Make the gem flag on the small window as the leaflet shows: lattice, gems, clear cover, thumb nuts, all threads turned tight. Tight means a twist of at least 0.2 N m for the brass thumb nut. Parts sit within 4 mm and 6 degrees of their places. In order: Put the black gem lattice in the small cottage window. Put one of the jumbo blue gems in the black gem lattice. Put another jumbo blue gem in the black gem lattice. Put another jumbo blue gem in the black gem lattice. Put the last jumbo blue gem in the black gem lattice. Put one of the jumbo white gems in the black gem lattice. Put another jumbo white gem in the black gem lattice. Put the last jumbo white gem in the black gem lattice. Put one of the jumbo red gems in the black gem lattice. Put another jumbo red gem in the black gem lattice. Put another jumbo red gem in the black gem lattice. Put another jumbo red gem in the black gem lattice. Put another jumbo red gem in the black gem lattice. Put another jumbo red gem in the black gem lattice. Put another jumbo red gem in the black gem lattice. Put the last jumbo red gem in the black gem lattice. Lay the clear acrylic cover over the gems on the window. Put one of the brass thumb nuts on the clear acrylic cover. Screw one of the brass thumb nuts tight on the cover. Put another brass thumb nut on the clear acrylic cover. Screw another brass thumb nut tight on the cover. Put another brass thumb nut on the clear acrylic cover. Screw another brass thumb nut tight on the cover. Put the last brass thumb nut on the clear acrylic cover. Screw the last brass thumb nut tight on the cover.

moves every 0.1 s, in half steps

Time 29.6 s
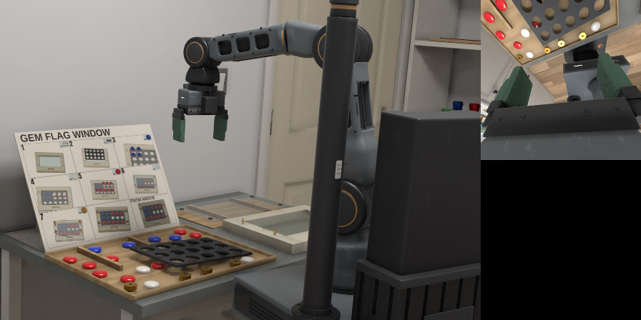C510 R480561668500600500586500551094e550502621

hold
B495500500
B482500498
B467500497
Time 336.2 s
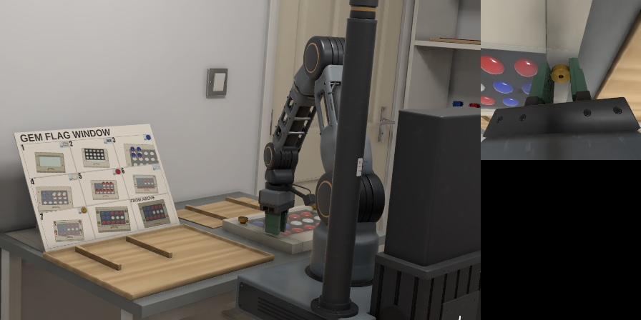C510 R532624709500600500440500420024e550510658

R499500502501572498500
R499500502501540498500
R499500502502514501500
hold
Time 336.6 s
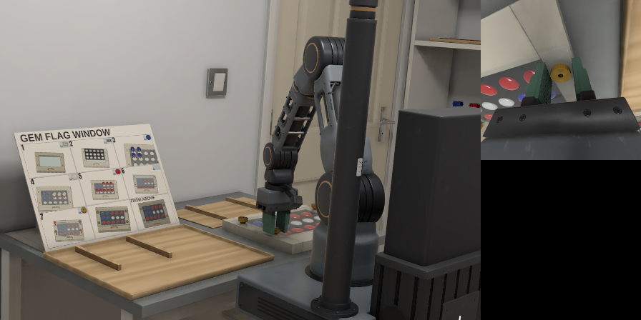C510 R532624710500600500417500445031e550510658

hold
hold
hold
R500500500500472500500
R500500500500442500500
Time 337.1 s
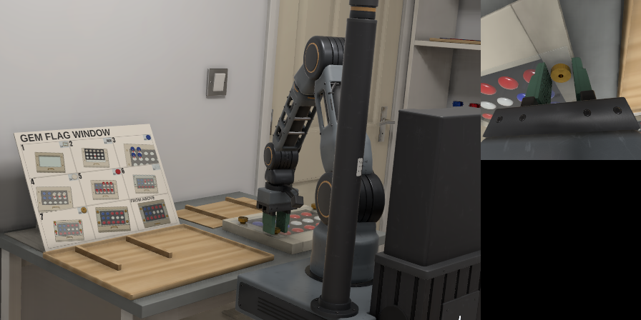C510 R532624710500600500421500438031e550510658

R500500500500418500500
R500500500498400499500
R500500500498392499500
R500500500500390500500
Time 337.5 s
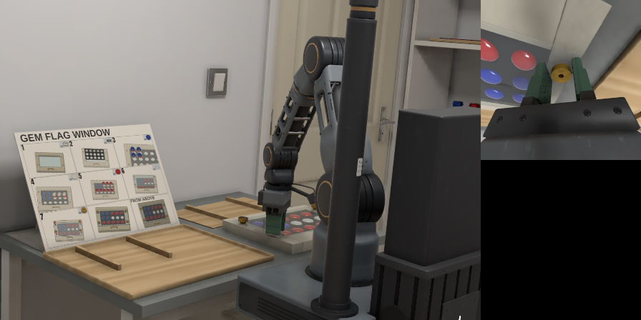C510 R532624710501600500480500402031e549510658

R500500500499392502500
R500500500499390502500
R500500500500390500500
R501500498500388500500
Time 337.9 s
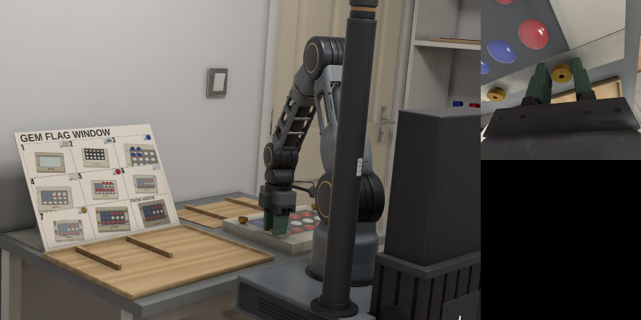C510 R532624710500600500557500418031e550510658

R500500500500390500500
R500500500500392500500
R500500500500390500500
R500500500500390500500
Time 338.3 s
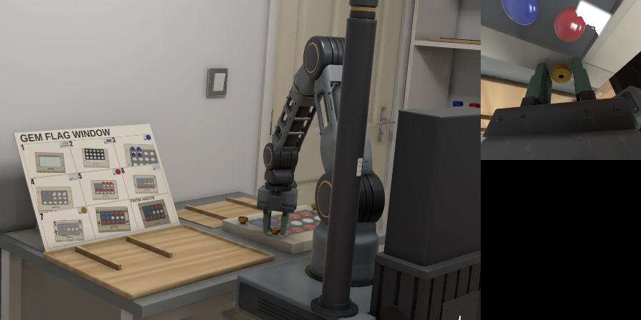C510 R532624709500600500599500486031e550510658

R500500500500390500500
R500500500498392499500
R500500500498390499500
R500500500499390502500
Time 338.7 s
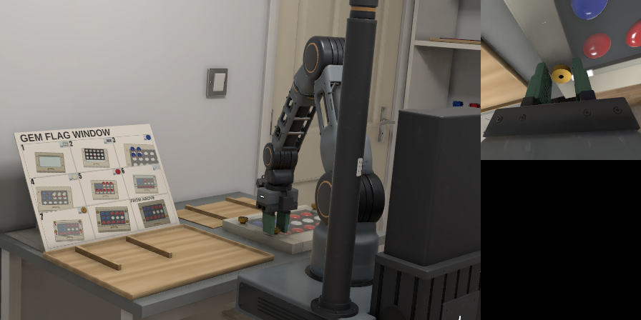C510 R532624710501600500578499563031e549510658

R500500500499392502500
R500498500500390500500
R500500500500390500500
R500500500500390500500
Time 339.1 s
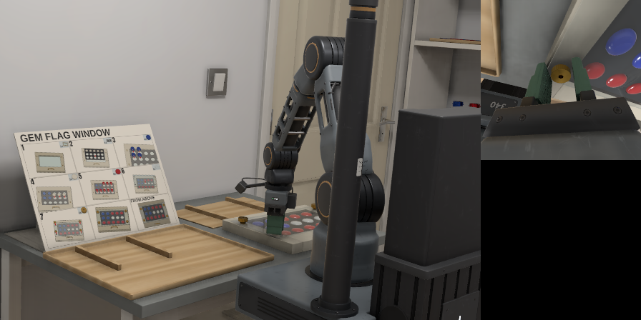C510 R532624709500600500509500600031e550510658

R500500500500390500500
R500500500500390500500
R500500500500388500500
R500500500500390500500
